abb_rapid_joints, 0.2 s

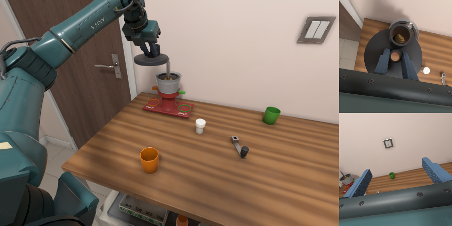R joints 28 96 31 139 -101 59 51, 368 -262 478, 97 24 -7, 24 -97 1, 110. L joints 107 62 -78 79 -105 88 27, 576 462 310, 55 14 -82, 24 -97 0, 26. Torso joints 373. Base. Head 34 34. Camera 102 50 459, 68 47 -56, 57 -82 0
T_ROB_R: MoveAbsJ [27.7,95.8,30.9,139.2,-100.5,58.5,51.5], vmax, fine, tool0;
T_ROB_R: g_MoveTo 110.0;
T_ROB_L: MoveAbsJ [106.8,62.3,-77.7,78.6,-104.9,87.7,27.4], vmax, fine, tool0;
T_ROB_L: g_MoveTo 26.2;
Set_torso [372.5];
Set_base [0.0,0.0,0.0];
Set_head [34.4,34.4];

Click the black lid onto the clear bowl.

T_ROB_L: MoveAbsJ [106.7,61.8,-77.7,77.7,-105.0,87.5,27.2], vmax, fine, tool0;
T_ROB_L: g_MoveTo 0.0;
